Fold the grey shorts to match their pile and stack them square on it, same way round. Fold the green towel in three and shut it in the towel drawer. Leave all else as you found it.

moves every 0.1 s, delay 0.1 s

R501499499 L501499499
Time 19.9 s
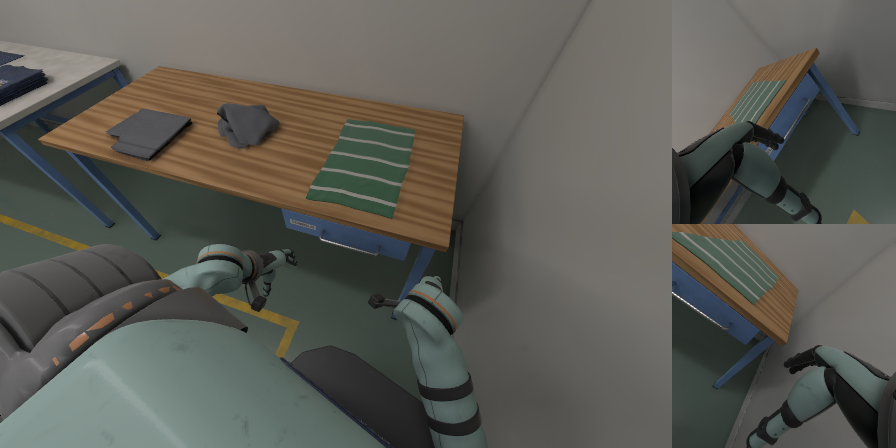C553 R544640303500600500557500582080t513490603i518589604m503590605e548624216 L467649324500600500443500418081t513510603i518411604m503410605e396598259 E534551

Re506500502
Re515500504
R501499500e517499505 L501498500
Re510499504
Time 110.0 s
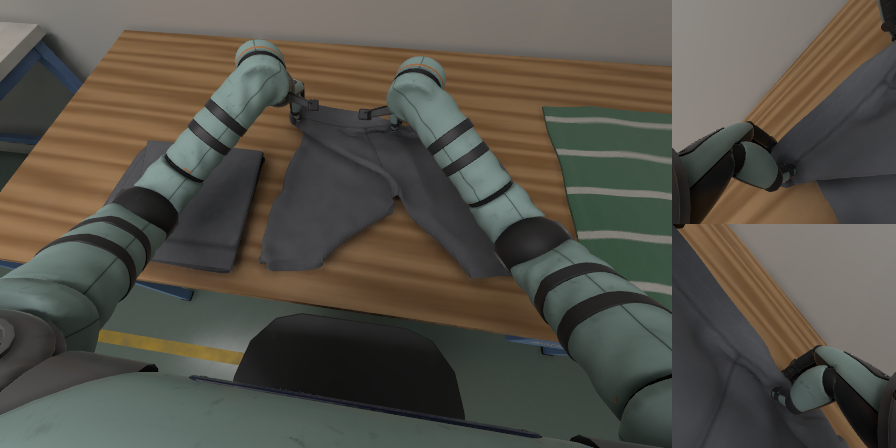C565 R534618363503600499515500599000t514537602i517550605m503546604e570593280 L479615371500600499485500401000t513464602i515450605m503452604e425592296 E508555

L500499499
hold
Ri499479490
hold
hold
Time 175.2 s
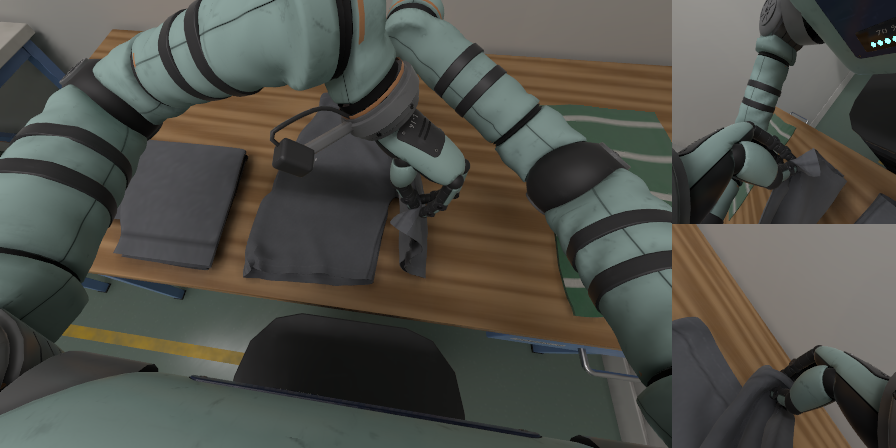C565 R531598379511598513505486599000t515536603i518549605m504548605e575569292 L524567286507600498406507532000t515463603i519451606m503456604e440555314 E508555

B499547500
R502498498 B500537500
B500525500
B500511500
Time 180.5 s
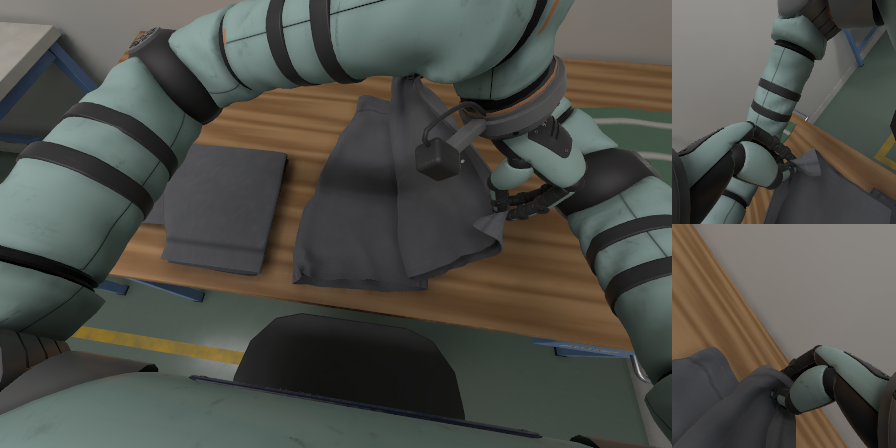C565 R540595377511599513505486599000t515536603i518549605m504548605e579570291 L546565284503600499404503529000t514463603i519452606m503456604e459548315 E508555

hold
hold
R498499499 L491500499
R496500500 L484502499500501499500
R494500500500500499500 L481503499500502498500
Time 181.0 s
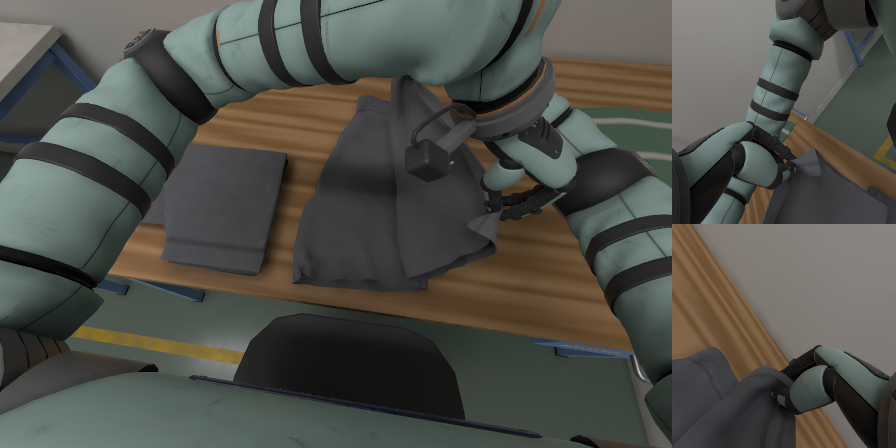C565 R539595377511599513505486599000t515536603i518549605m504548605e579570291 L543566284503600499404504529000t514463603i519452606m503456604e457549315 E508555

R494500500 L481504499
R494500500 L483505499499501499500
R495501500501500499500 L484506499499502499500
R495501500501499499500 L485507499499503498500
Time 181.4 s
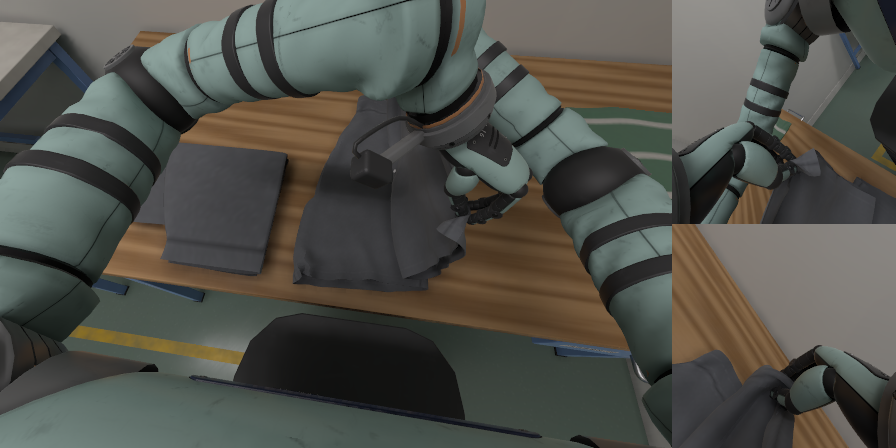C565 R537596378512598513505486599000t515536603i518549605m504548605e577570291 L536568284506600498405506532000t514463603i519452606m503456604e450553315 E508555

R495500500501499499500 L486508499499503498500
R494500500501499498500 L486510499500503499500
R493501500501499498500 L487511499500503499500
R493501500 L487511499499503498500e485521494
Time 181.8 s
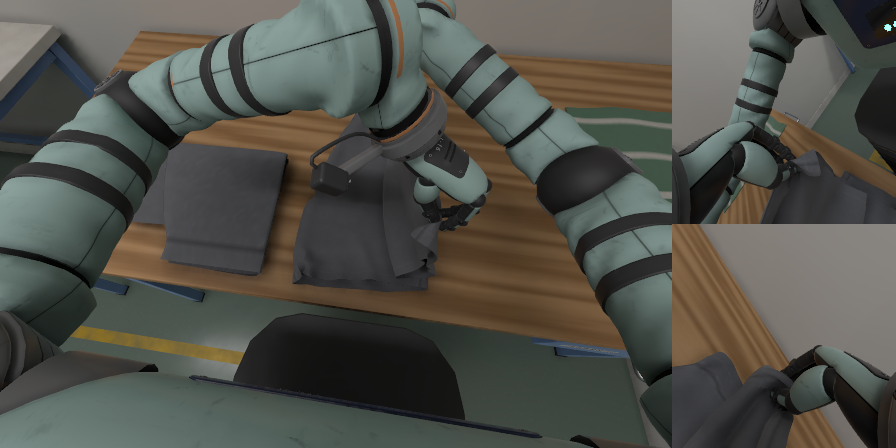C565 R535597379515598514503485599000t515536603i518549605m504548605e575570292 L530573284509600497407509536000t514463603i519452606m503456604e442559315 E508555

R494501500501499499500i498480490 L486512499499503498500e485522492
R494501499501499498500 L486512500499502498500
R493502499501499497500 L485512500499502498500
R493502499501499497500 L484513500499502498500
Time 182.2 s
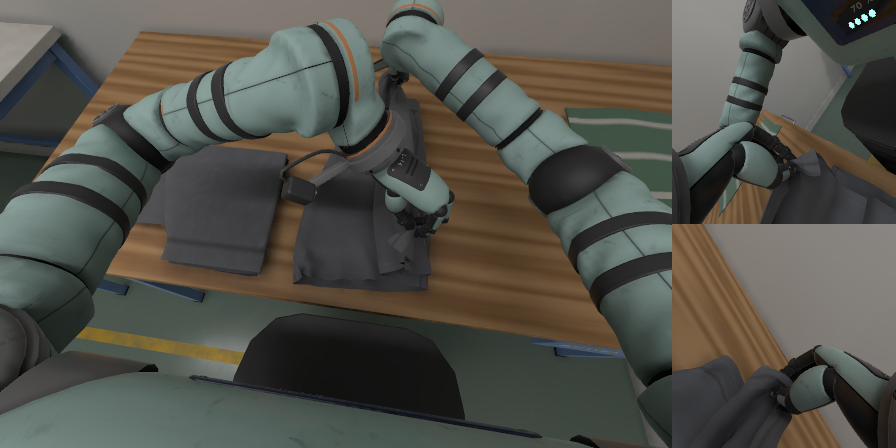C565 R532599379517597515502484599000t516536603i520549605m504548605e573570292 L524579284512599495409513539000t515463603i519451606m503456604e435568312 E508555

R493502500502500498500 L483513500499502499500
R493503500502500498500 L483513500499502499500
R493503499501499498500 L483513501499502498500
R493503499501499498500 L482513501499502498500
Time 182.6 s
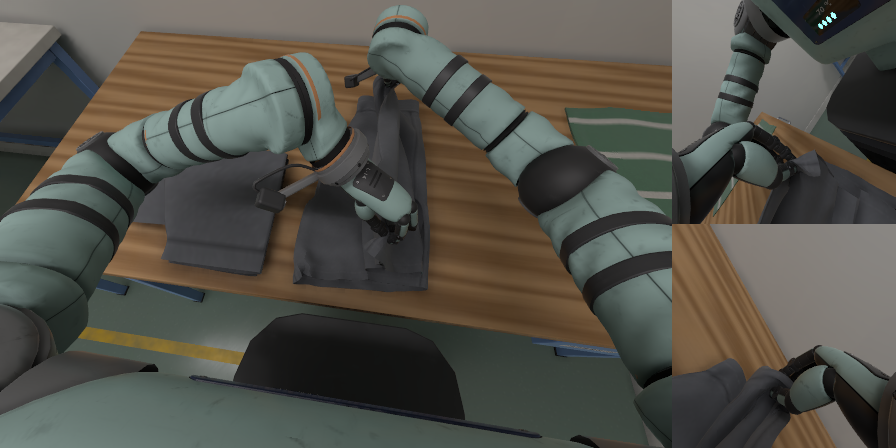C565 R530600380520596517501482598000t516536603i520549605m504548605e570570293 L517585285515599493410516541000t515463603i519451606m503456604e425575307 E508555

R493503500502499498500 L482514500499502499500
R493503500502499498500 L483514500500502499500
R494503499501499498500 L484513501500502498500e483515483
R495503499501499498500 L485513501499501498500
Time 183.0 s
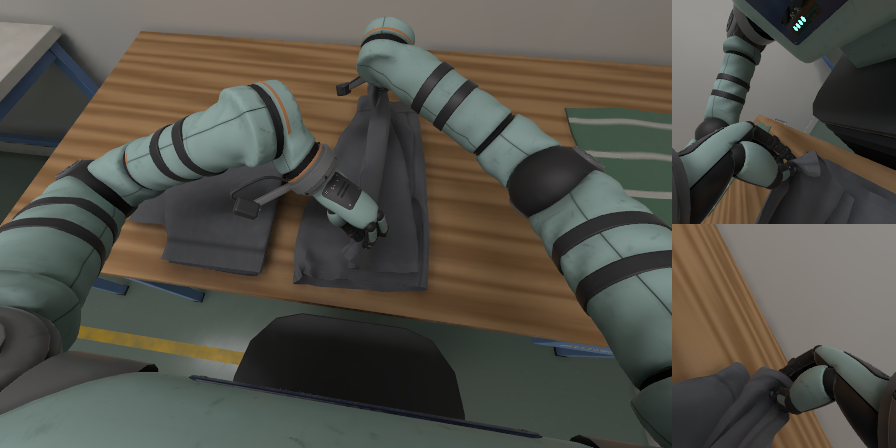C565 R526603380523595520498480598000t516536603i520549605m504548605e567571293 L508592286518598491412520544000t515463603i519451606m503456604e416581301 E508555

R494504499501499498500 L484513501498500498500
R494504499501499498500 L484513500499499498500
R494504499 L484513500499499497500
R494505499501500499500 L484513500499500497500
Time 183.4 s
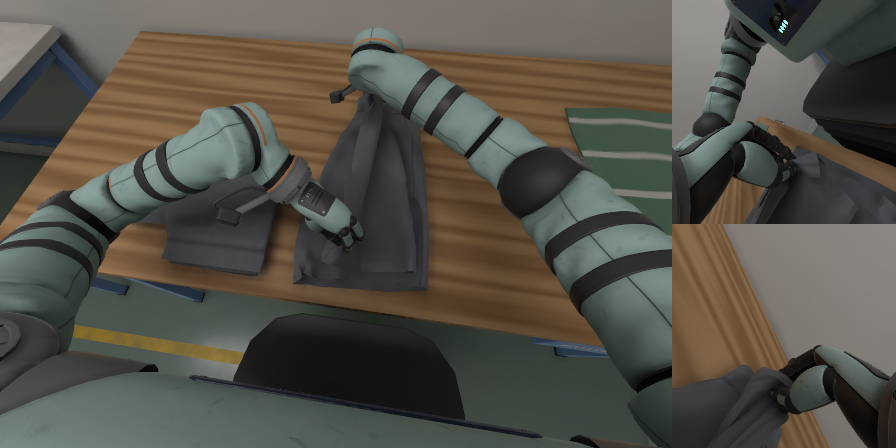C565 R524605380526594521497479598000t516536603i520549605m504548605e564571293 L501598287522597489413525543000t515462603i519451606m503456604e407586292 E508555

R495505499502499498500 L485513501499500498500
R496505499 L486513501498500498500
R496505499501499498500 L486513501499499498500
R496505499 L487512500499499498500
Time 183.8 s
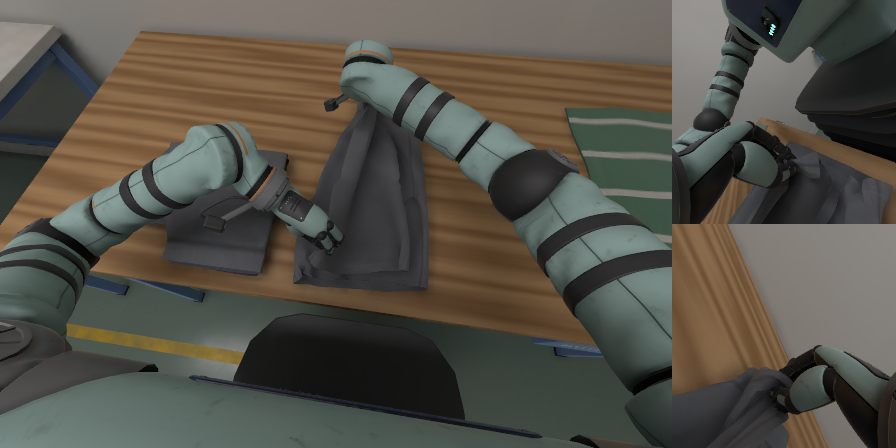C565 R521609381528593523495478597000t516536603i520549605m504548605e562572293 L494605288526596487414529542000t514462603i519451606m503456604e400590283 E508555

R496505499501500498500m500491495 L488512500499500498500
R497506499 L488512500499499498500
R498506499501499499500 L489512500499499498500
R498506499501499499500 L491512500499499498500e496508484
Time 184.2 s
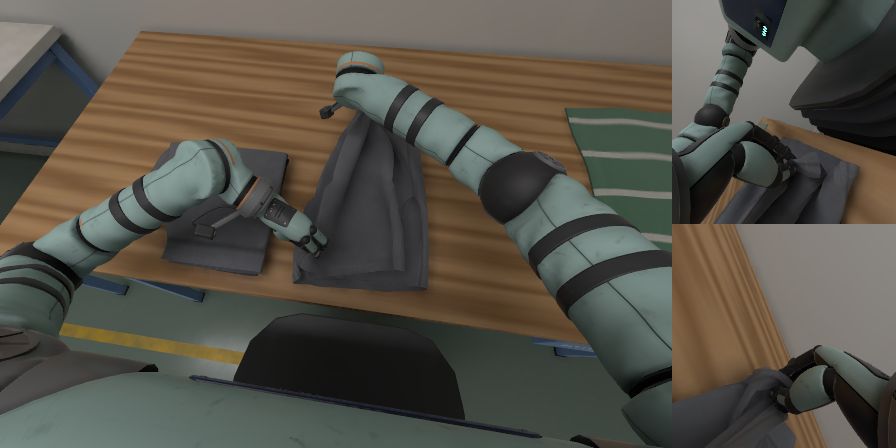C565 R519612381531592524494477597000t516536603i520549605m504547605e559573293 L489611288530594486415533540000t514462603i519451606m503456604e395592275 E508555

R498506499501500498500 L491511499499498498500i497523488
R498506498 L491511499
R499505498501499499500 L492510500499499499500
R500503499 L496506499t503475486
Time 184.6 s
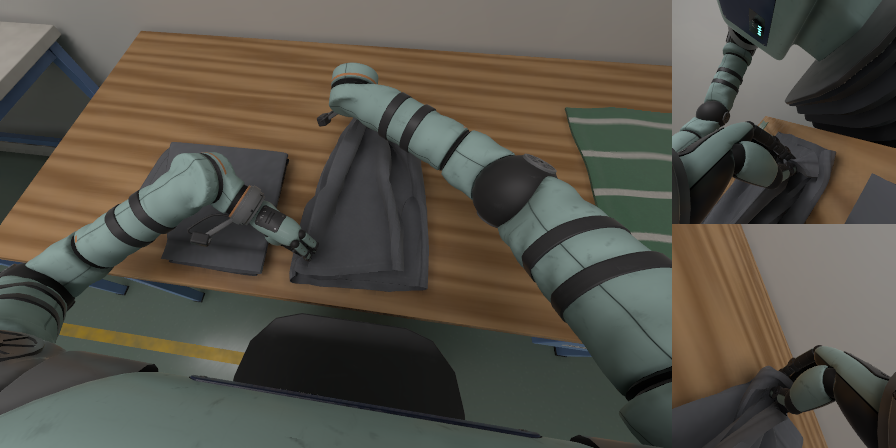C565 R518615381533591525493476597000t516536603i520549605m504547605e556574292 L485616289533593485415536538000t514462602i518451606m503456604e392594268 E508555

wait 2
Li498524488m501508496
hold
Ri497481491
Rt500518491i497485493m500494497
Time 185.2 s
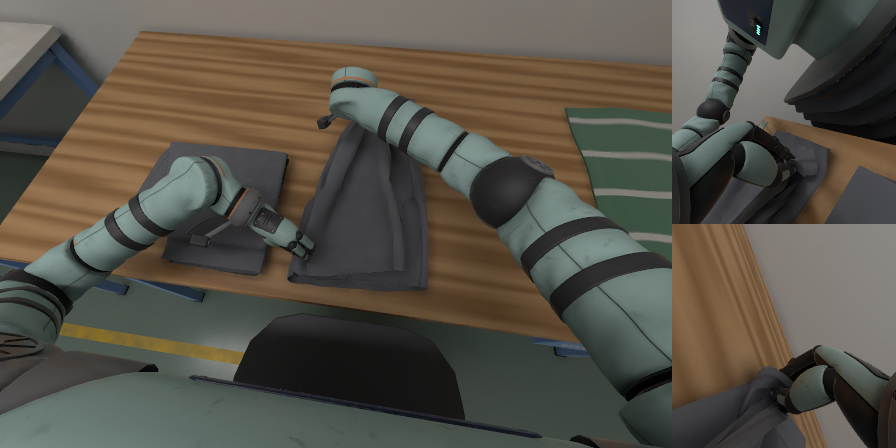C565 R518616381533591526492476597000t516536603i520549605m504547605e556574292 L484617289534593485415537538000t514462603i518451606m504456604e392595266 E508555

Rt498503499i499494498m499500500
Rt498490502i501503500m499506501
Rt498489502i500504500m500506501
Rt498489501m500506500
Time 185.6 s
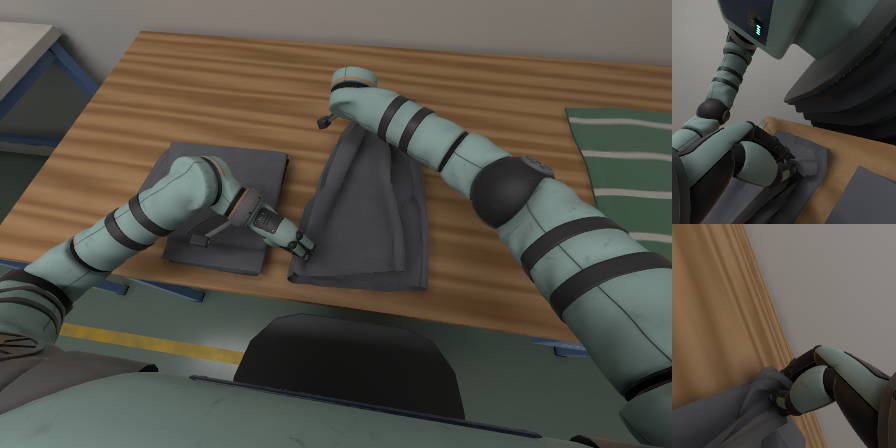C565 R518616381533591526492476597006t514531604i518550605m503550605e556574292 L484617289534593485415537538000t514462603i518451606m504456604e392595266 E508555

Rt499492500m500502500
Rt499495500
Rt500497500i500503500m500502500
R500498498i500504500m500503500
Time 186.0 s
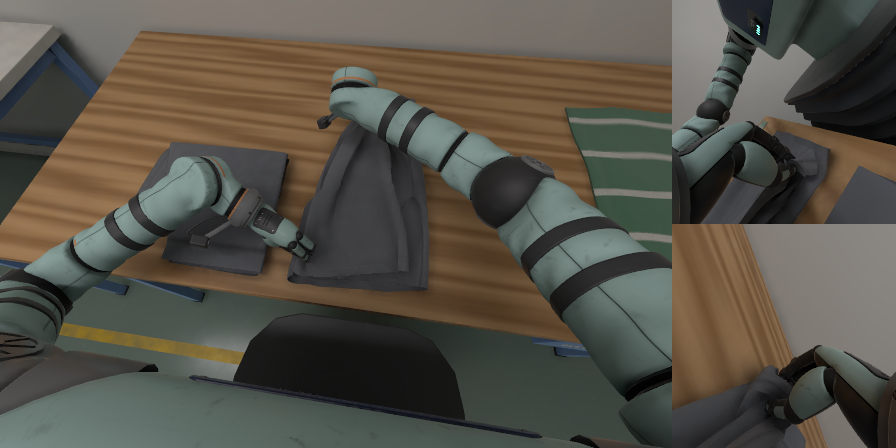C565 R518616381533591526492475597018t512522604i518553605m503554605e556574292 L484617289534593485415537538000t514462603i518451606m504456604e392595266 E508555

Ri500503500
R500498499
Rt500498500i500503500m500503500
Rt500497500i500504500m500504500
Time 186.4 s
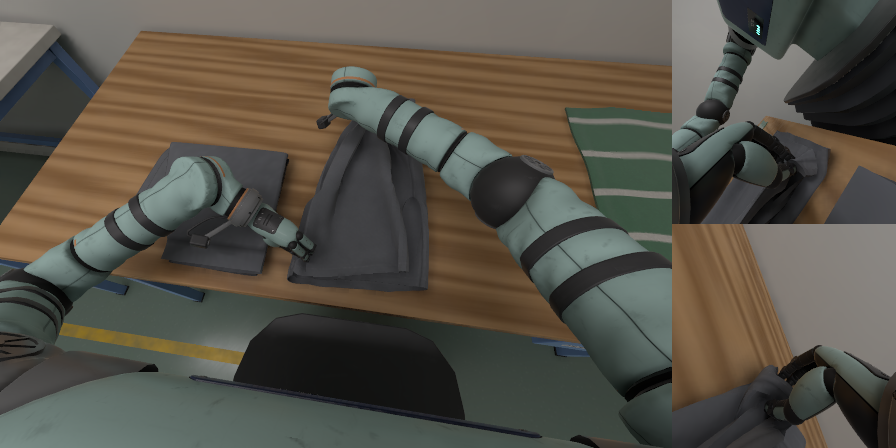C565 R518616381533591526492475597022t512521604i518557605m503556605e556574292 L484617289534593485415537538000t514462603i518451606m504456604e392595266 E508555

R500498498t500497500
hold
Rt500497500i500502500m500502500
R501498499t500495500i500504500m500504500
R500498499t500497500i500502500m500502500
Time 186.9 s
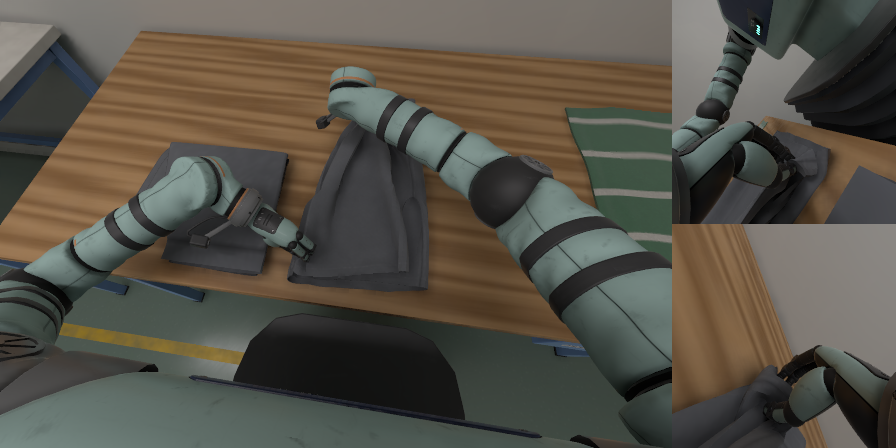C565 R517616381533591526492475597029t512518604i518561605m503561605e556574292 L484617289534593485415537538000t514462603i518451606m504456604e392595266 E508555

R499497499t500493500i500506500m500507500
Rt501498500i500502500m500502500
R500498499t501493500i500507500m500507500
R499497499500501500500t500498500i500502500m500501500
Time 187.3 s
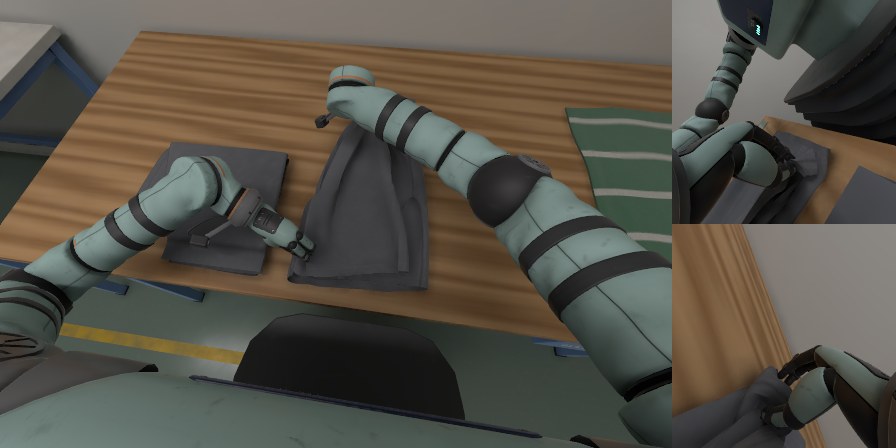C565 R517616381533591526492475597040t512513604i518566605m503566605e555573292 L484617289534593485415537538000t514462603i518451606m504456604e392595266 E508555

R497490498498502502500t500494500i500506500m500506500
R496483498495503505500t500498500i500501500m500502500
R495478498495504506500t500496500i500504500m500504500e494485505
R497476497495504506500t500497500
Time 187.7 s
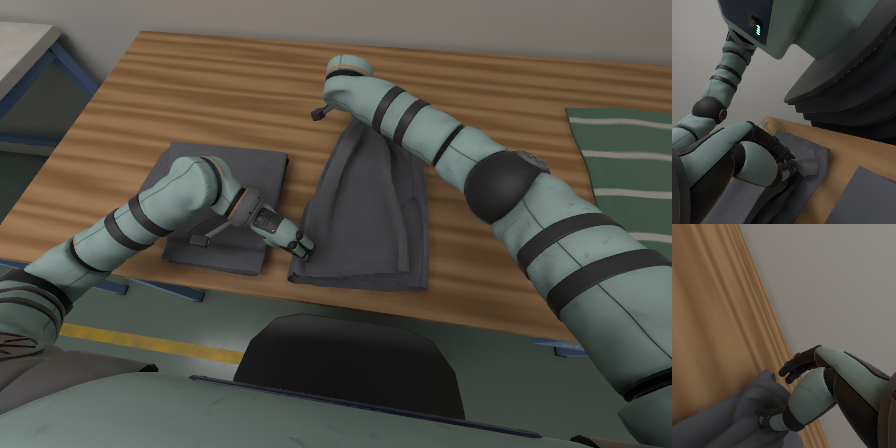C565 R516613381531592523495478597048t513509604i518570605m503570605e553571293 L484617289534593485415537538000t514462603i518451606m504456604e392595266 E508555

R504479494495503506500
R512482492496503507500
R521484490496504508500
R527486487496503508500
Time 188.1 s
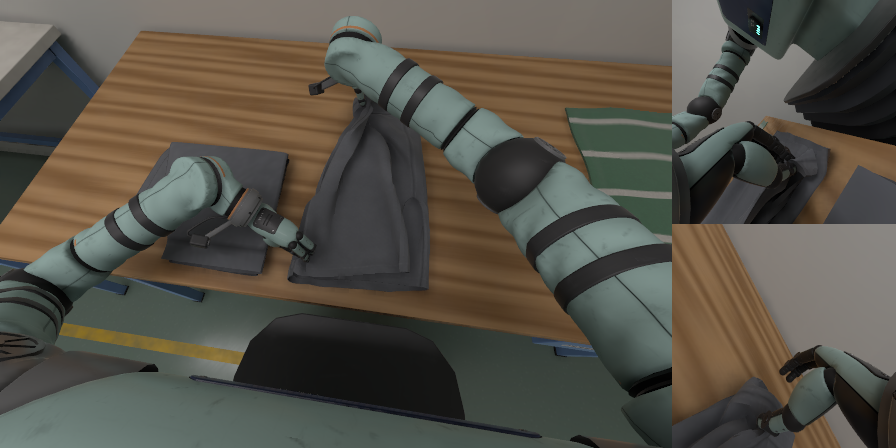C565 R517604379522597513503486599054t513506604i518572605m503572605e557569294 L484618289534593485415537538000t514462603i518451606m504456604e392595266 E508555

R530490486496503508500
R531493485496503507500
R530496485496503506500
R530498485497503505500e527507492
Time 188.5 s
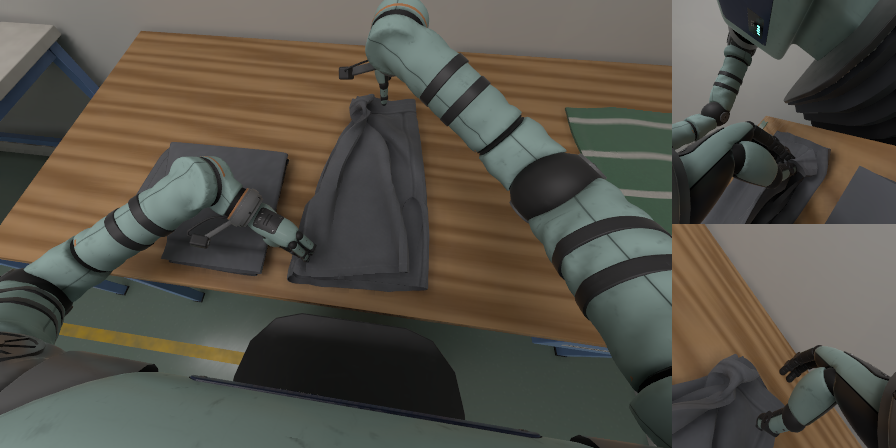C565 R526600374511599508508491599054t513506604i518573605m503572605e570574292 L484617289534593485415537538000t514462603i518451606m504456604e392595266 E508555

R530500485497503504500
R531501484497502504500
R533502483497502504500
R531502484497503503500
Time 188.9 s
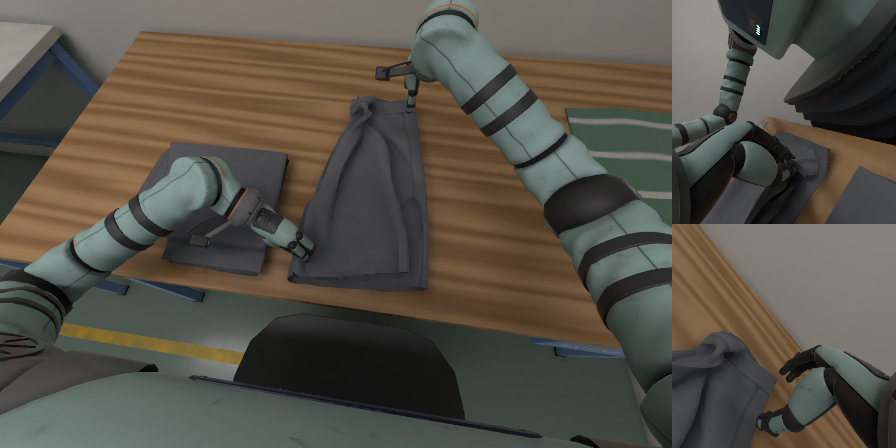C565 R541600367503600503513497599054t513506604i518573605m503572605e582578287 L484618289534593485415537538000t514462603i518451606m504456604e392595266 E508555

R519501489498502502500
hold
R501499499
hold
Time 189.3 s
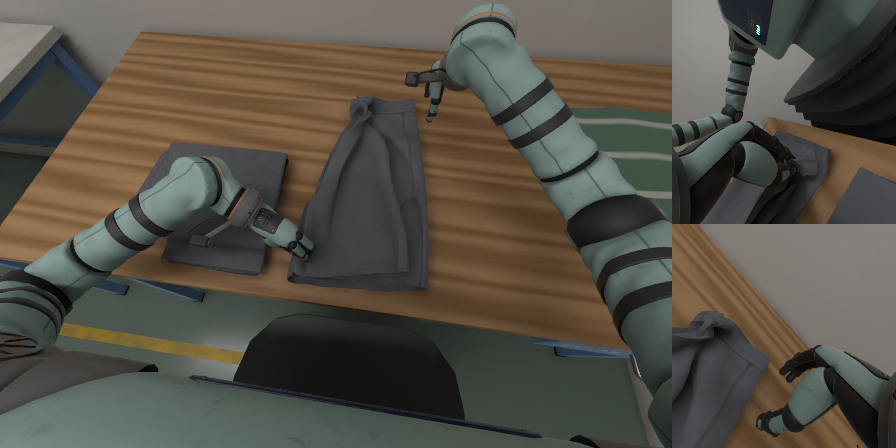C565 R549601362500600501515500599054t513506604i518573605m503572605e589580283 L484618289534593485415537538000t514462603i518451606m504456604e391595266 E508555

R499499500t500503500i500497500m500497500
R491500507502498500500t500505500m500498500
R483502515504495500500t501514499i499491499m500496499
R481504517505494499500t500504500i500496500m500496500
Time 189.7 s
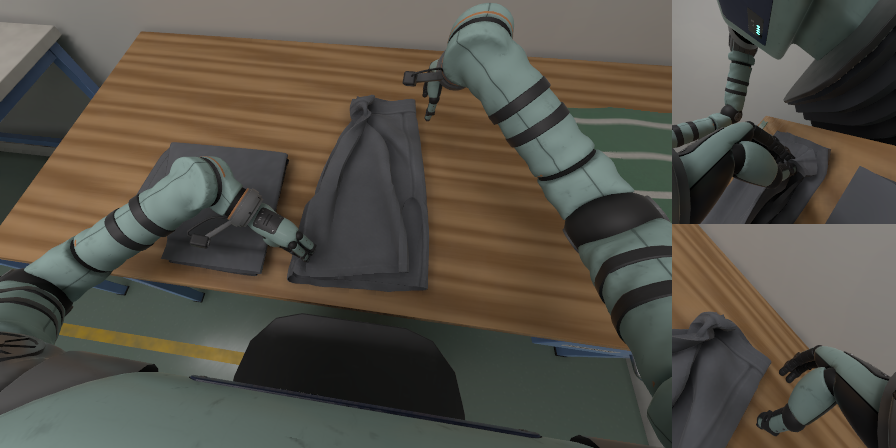C565 R547601364500600501514499599050t513508604i518571605m503571605e587580283 L484618289534593485415537538000t514462603i518451606m504456604e391595266 E508555

R481504516505494500500t500505500i500496500m500497500
R483505514505494500500t500513498i500491499m500493499
R485505512505494500500t500503500i500495500m500496500
R488506510505494500500t500503500i500496500m500496500
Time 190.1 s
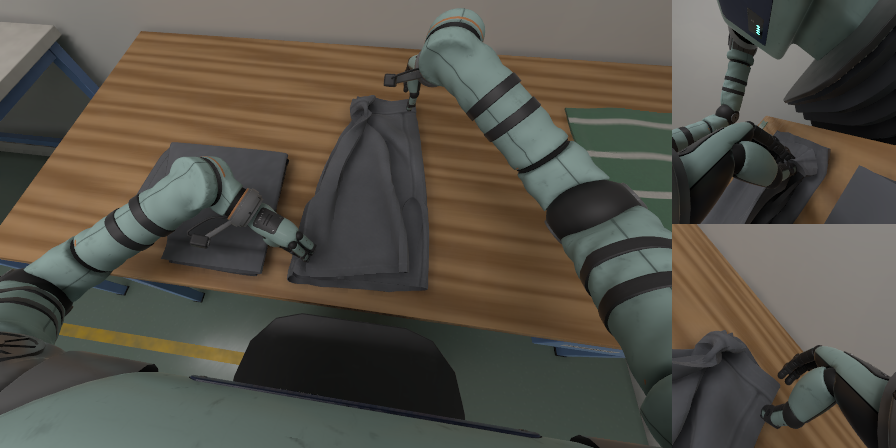C565 R539604372500600508505492600035t513517604i518564605m503566605e582579286 L484618289534593485415537538000t514462603i518451606m504456604e392595266 E508555

R490507507505495500500i500498501m500496501
R492508505504497500500
R494509503503498501500t500501500i500498500m500496500
R496511502t500507499i500495499
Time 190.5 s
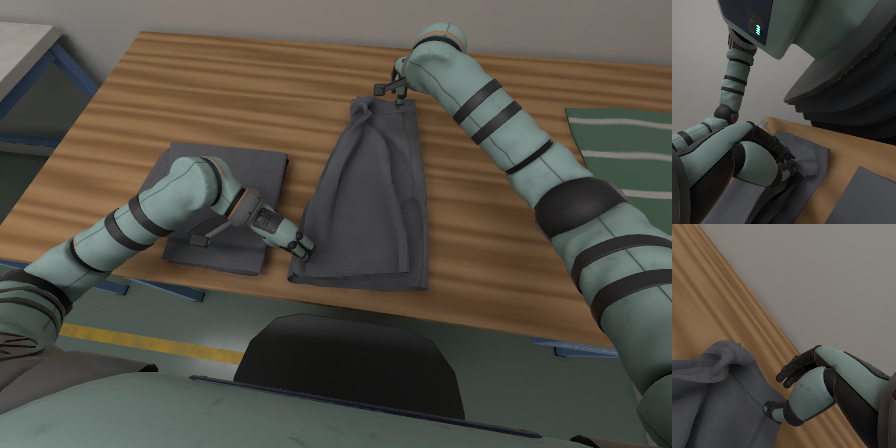C565 R534607376500599514498486599027t513520604i518559605m503561605e578579287 L484618289534593485415537538000t514462603i518451606m504456604e392595266 E508555

R497513502501499500500t501515497i500491498m500496499
R497513501501499500500t500499500i500499500m500499500
R497512501502499500500t500504499i500497499m500497499
R496509501502498500500t499493502i500504501m500499501
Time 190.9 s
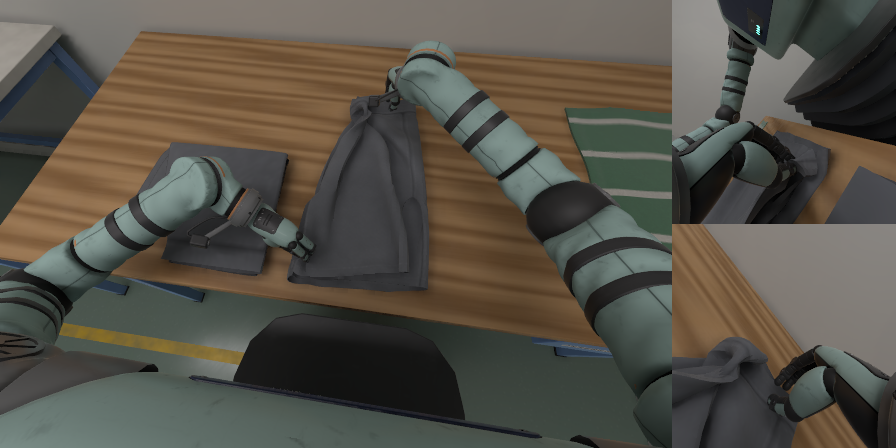C565 R533614378499599516496484599013t513529603i518552604m503557605e577581287 L484618289534593485415537538000t514462603i518451606m504456604e392595266 E508555

R494505500
R492502500502498501500
R488500500502497501500
R484499500502497500500
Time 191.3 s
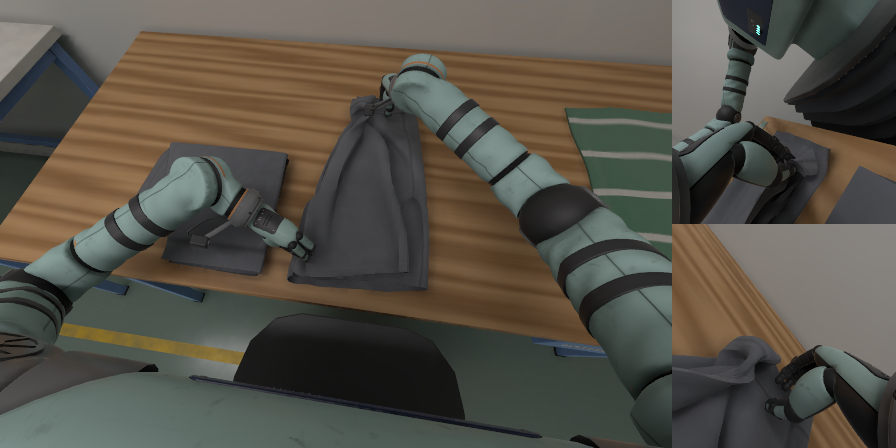C565 R530617379499598518494482598020t513523604i518556605m503556605e575582286 L484618289534593485415537538000t514462603i518451606m504456604e392595266 E508555

R482499501503497500500
R482499501503497500500
R482499501502497500500
R484498501503498501500
